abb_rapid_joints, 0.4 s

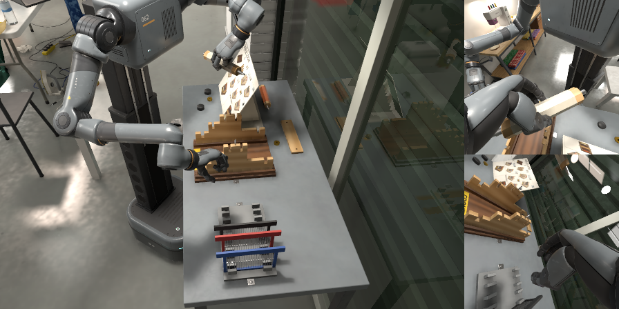R joints 1 46 -8 108 87 -62 -78, 520 -243 248, 37 17 -91, 9 97 22, 35, tips 17 21 123, 26 72 125, 6 72 124, -13 40 66. L joints 42 63 -32 137 114 -94 -16, 314 118 435, -31 30 -90, 26 94 23, 30, tips 18 -24 123, 26 -70 125, 6 -70 124, -14 -43 56. Torso joints 879. Base. Camera 973 -886 1105, -37 61 -70, 85 52 0
T_ROB_R: MoveAbsJ [1.5,46.3,-8.2,108.0,87.0,-61.7,-78.3], vmax, fine, tool0;
T_ROB_R: g_MoveTo 34.6;
T_ROB_R: Set_thumb [16.9,21.1,123.3];
T_ROB_R: Set_index [25.8,72.3,124.7];
T_ROB_R: Set_middle [5.6,72.2,124.4];
T_ROB_R: Set_ring [-13.1,40.2,66.5];
T_ROB_L: MoveAbsJ [41.9,63.5,-32.2,137.2,114.3,-94.4,-16.0], vmax, fine, tool0;
T_ROB_L: g_MoveTo 29.5;
T_ROB_L: Set_thumb [18.0,-24.1,123.3];
T_ROB_L: Set_index [25.6,-69.9,124.7];
T_ROB_L: Set_middle [5.6,-70.3,124.3];
T_ROB_L: Set_ring [-13.6,-43.1,56.2];
Set_torso [879.2];
Set_base [0.0,0.0,0.0];

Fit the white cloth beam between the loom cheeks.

T_ROB_R: MoveAbsJ [1.4,46.3,-8.1,108.1,87.1,-61.7,-78.4], vmax, fine, tool0;
T_ROB_R: Set_thumb [16.2,20.7,123.5];
T_ROB_R: Set_index [25.9,72.4,124.7];
T_ROB_R: Set_middle [5.6,73.1,123.7];
T_ROB_R: Set_ring [-13.3,39.9,66.2];
T_ROB_L: MoveAbsJ [52.9,47.1,-43.1,131.6,111.7,-99.8,-19.0], vmax, fine, tool0;
T_ROB_L: g_MoveTo 14.5;
T_ROB_L: Set_thumb [26.0,-75.4,95.2];
T_ROB_L: Set_index [23.6,-39.8,112.7];
T_ROB_L: Set_middle [5.6,-43.0,111.2];
T_ROB_L: Set_ring [-13.5,-43.2,56.2];
